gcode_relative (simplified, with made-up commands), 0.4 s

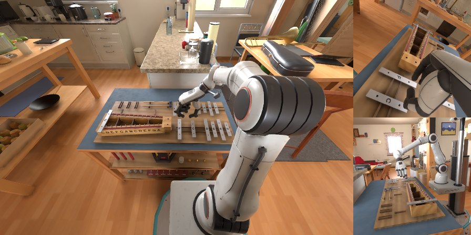R 504 96 812, -17 3 -99, 6 100 2, 11, tips 24 44 154, 25 90 156, 9 62 105, -14 57 94, -30 56 84. Base. Head 0 48. Camera 20 157 1349, 67 0 -74, 0 -100 0

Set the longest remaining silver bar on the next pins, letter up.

G91 G1 X-26.7 Y-81.4 Z-23.2 A0.2 B-0.6 C0.2 S10.5
